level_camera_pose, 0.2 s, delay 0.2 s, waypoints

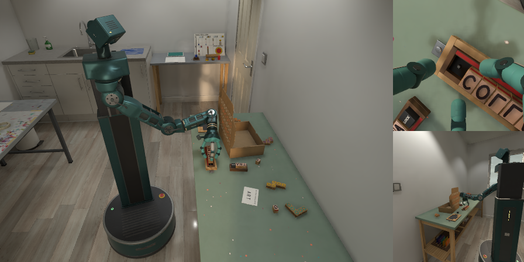R 77 868 1035, -4 91 -41, -4 41 91, 54, tips 0 -36 152, 30 17 153, -30 17 153. Base. Camera 929, 0 55 83, 100 1 0
R519717509496591459496541591054t500500500i500500500m500500500 B500500500

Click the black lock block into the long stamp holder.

R519707516506591459477541588056i501501500m499501500
